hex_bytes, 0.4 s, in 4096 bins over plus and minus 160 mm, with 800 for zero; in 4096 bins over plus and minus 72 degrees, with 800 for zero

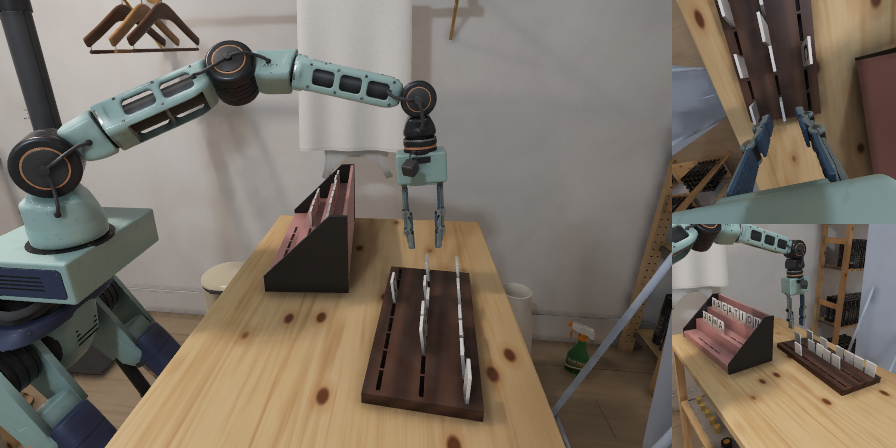R 176 371 809, 9 99 -6, -98 10 15, 42. Base. Camera 482, -1 38 92, 100 3 0

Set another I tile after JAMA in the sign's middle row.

8177CA8DB7FE80A864B21800800800
